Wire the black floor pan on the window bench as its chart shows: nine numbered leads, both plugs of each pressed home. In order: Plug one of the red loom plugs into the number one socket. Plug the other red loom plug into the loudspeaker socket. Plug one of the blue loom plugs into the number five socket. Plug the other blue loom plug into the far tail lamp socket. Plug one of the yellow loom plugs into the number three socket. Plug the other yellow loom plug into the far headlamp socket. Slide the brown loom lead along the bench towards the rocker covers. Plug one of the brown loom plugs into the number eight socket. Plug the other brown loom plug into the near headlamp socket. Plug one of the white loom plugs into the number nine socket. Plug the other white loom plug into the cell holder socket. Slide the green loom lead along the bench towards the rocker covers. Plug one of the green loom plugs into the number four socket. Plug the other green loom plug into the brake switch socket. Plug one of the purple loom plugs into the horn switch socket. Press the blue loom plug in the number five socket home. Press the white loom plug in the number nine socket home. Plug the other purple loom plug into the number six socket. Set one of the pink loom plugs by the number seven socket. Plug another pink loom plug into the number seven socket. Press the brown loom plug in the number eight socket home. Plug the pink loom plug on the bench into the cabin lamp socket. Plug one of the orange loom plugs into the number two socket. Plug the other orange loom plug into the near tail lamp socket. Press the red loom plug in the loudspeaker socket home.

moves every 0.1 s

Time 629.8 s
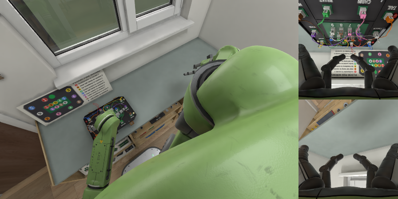C560 R579644387493587549401500486126t518402631i518604628m482521646r482478647e543609294 L434664319465583545420499440126t518598631i518396628m482485646r482514646e453627215

L459509532495500495500
L467515524497501496500
L479521515
L488525508
L495524503500500500500
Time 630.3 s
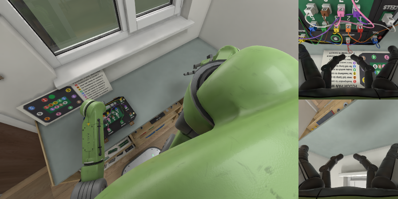C560 R579644387493587549401500486126t518402631i518604628m482521646r482478647e544609293 L420673331471587540419500441126t518598631i518396628m482485646r482514646e451628230

L498520502
L500513501
L500508499
hold
L500501498
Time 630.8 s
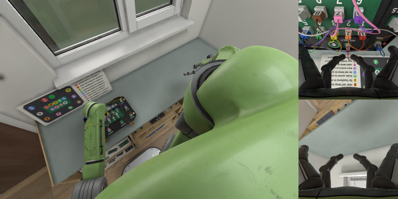C560 R579644387493587549401500486126t518402631i518604628m482521646r482478647e544609293 L419680332471587540419500441126t518598631i518396628m482485646r482514646e450629230

hold
hold
L500502499
L500504499
L500505499
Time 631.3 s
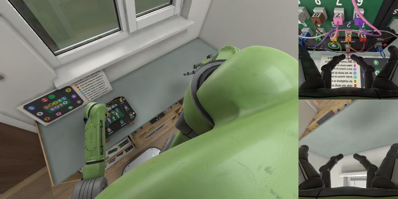C560 R579644387493587549401500486126t518402631i518604628m482521646r482478647e544609293 L419681332471587540419500441126t518598631i518396628m482485646r482514646e450629230

L500504499
hold
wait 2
Lm500509499r500492499
hold
hold
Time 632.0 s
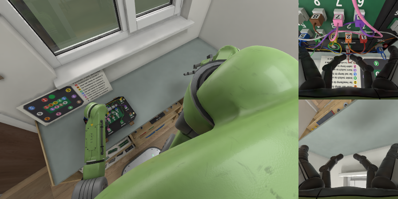C560 R579644387493587549401500486126t518402631i518604628m482521646r482478647e544609293 L419682332471587540419500441126t518598631i518396628m482490646r482510646e450629230

hold
hold
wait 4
L499501499m500503499
L499502499m500504499
L499504498m500504498
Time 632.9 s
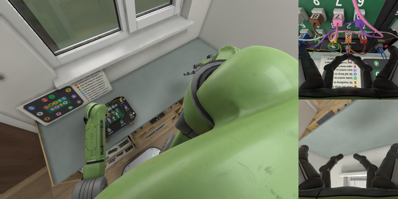C560 R579644387493587549401500486126t518402631i518604628m482521646r482478647e543609293 L419682332471587540419500441126t518598631i518396628m482492646r482508646e450629231

L499506498m500506497r500496499
L499508498m500507497r500494499
L499509498m500508497r500492498
Lm500509497r500491498
L500509497m500510497r500489498
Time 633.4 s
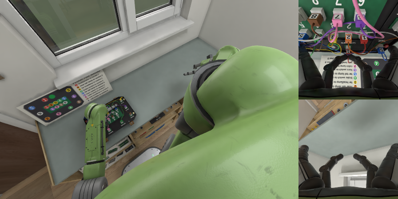C560 R579644387493587549401500486126t518402631i518604628m482521646r482478647e543609294 L419683333470586541419500441126t518598631i518396628m482492646r482508646e450630231

Lm500512496r500488497
hold
hold
L500508498
L500505498
L500502498
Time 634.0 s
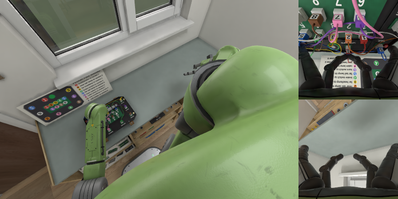C560 R579644387493587549401500486126t518402631i518604628m482521646r482478647e543609294 L419682332470586541419500441126t518598631i518396628m482492647r482507647e450630231

L500499498
L500498498
Lm500502498r500499497
Lm500504496r500502498
Lr500504498
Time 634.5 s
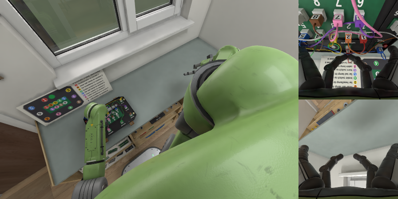C560 R579644387493587549401500486126t518402631i518604628m482521646r482478647e544609293 L419682332471587540419500441126t518598631i518396628m482492646r482508646e450629230

Lm500506496r500501498
Lm500507496r500498499
Lm500508497
Lm500508498r500497500
Lm500503499r500501500
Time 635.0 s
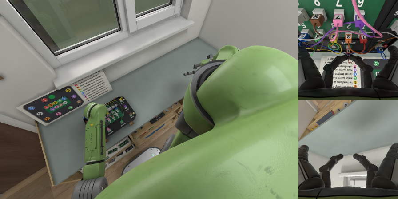C560 R579644387493587549401500486126t518402631i518604628m482521646r482478647e543609293 L419682332471587540419500441126t518598631i518396628m482493645r482509646e450629230

Lm500492499r500508499
Lm500492499
Lm500492499r500509499
Lm500489501r500507501
Lm500491502
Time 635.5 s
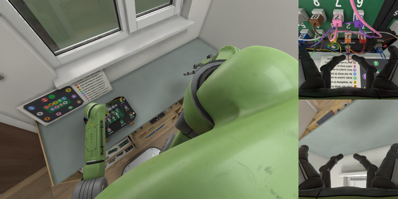C560 R579644387493587549401500486126t518402631i518604628m482521646r482478647e544609293 L419682332471587540419500441126t518598631i518396628m482485644r482519645e450629230

hold
Lm500497502r500501501
hold
Lm500500501
hold
Lm500501500
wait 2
L499499499
L499497498
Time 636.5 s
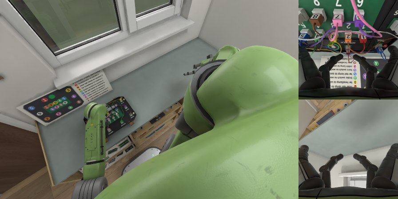C560 R579644387493587549401500486126t518402631i518604628m482521646r482478647e544609293 L419682332471587540419500441126t518598631i518396628m482479647r482521646e450629230

hold
hold
hold
Lm500509501r500492501
Lm500510500r500491500
Lm500511499r500490500
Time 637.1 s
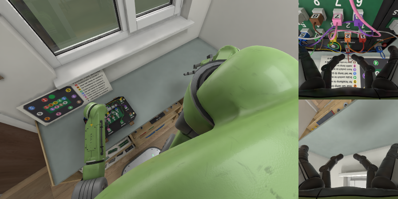C560 R579644387493587549401500486126t518402631i518604628m482521646r482478647e544609293 L419681331471587540419500441126t518598631i518396628m482486647r482515647e450629230

Lm500510498r500490498
hold
Lr500495499
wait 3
L500501499
L500503499
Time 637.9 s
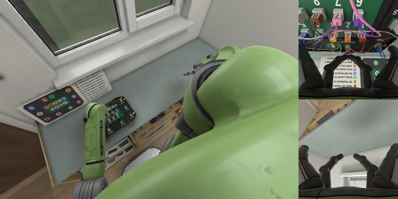C560 R579644387493587549401500486126t518402631i518604628m482521646r482478647e544609293 L419681332471587540419500441126t518598631i518396628m482492646r482508646e450629230

hold
L500503499m500503499
hold
Lm500504498
Lm500505498r500497499
Lr500496499
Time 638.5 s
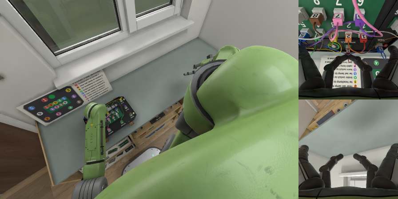C560 R579644387493587549401500486126t518402631i518604628m482521646r482478647e543609293 L419682332470587540419500441126t518598631i518396628m482494645r482507645e450629230

Lm500505498r500495499
Lm500505499
Lr500494499
hold
Lm500500499r500500499
hold
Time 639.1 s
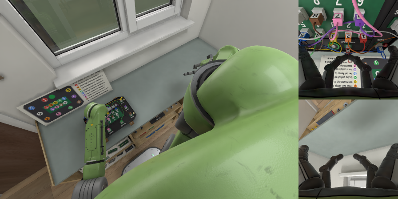C560 R579644387493587549401500486126t518402631i518604628m482521646r482478647e543609293 L419682332470587540419500441126t518598631i518396628m482494645r482506646e450629230

Lr500501499
L500502498r500501500
Lm500501501r500501501
Lr500501502
hold
hold
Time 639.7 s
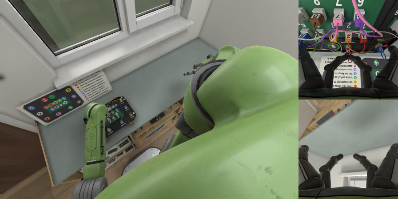C560 R579644387493587549401500486126t518402631i518604628m482521646r482478647e543609294 L419682332470587540419500441126t518598631i518396628m482494646r482507646e450629230

hold
hold
L500503498
L500504498
L500506498
L500507498r500499500
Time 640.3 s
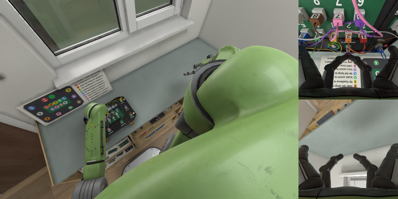C560 R579644387493587549401500486126t518402631i518604628m482521646r482478647e543609294 L419682332470586541419500441126t518598631i518396628m482494646r482507646e450630230

L500508498
L500509498m500500499
hold
Lr500498500
Lr500498500
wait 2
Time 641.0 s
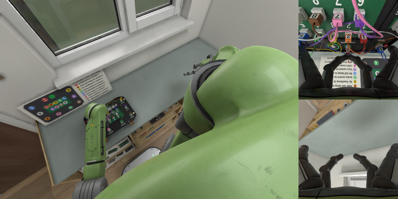C560 R579644387493587549401500486126t518402631i518604628m482521646r482478647e543609294 L419682332470586541419500441126t518598631i518396628m482493645r482506645e450630231

L500506498
L500504498
L500501498
L500498498m500501501r500500501
L500496498m500503501
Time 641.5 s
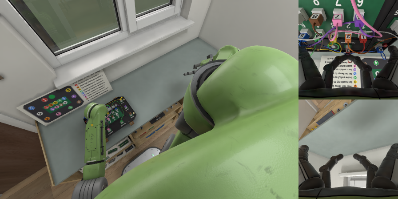C560 R579644387493587549401500486126t518402631i518604628m482521646r482478647e544609293 L419682332470587540419500441126t518598631i518396628m482492645r482506646e450629230

L500495499m500503500r500501501
L500496499m500501500
hold
Lm500499500
hold
Lm500492499r500508499
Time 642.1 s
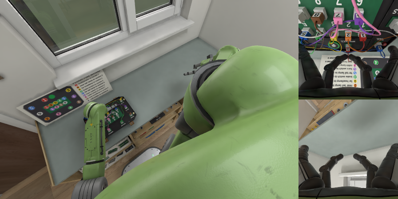C560 R579644387493587549401500486126t518402631i518604628m482521646r482478647e544609293 L419680332471587540419500441126t518598631i518396628m482491647r482508647e450629230

Lm500492499
Lm500491499r500509499
Lm500492500r500509500
Lm500494501r500506501
hold
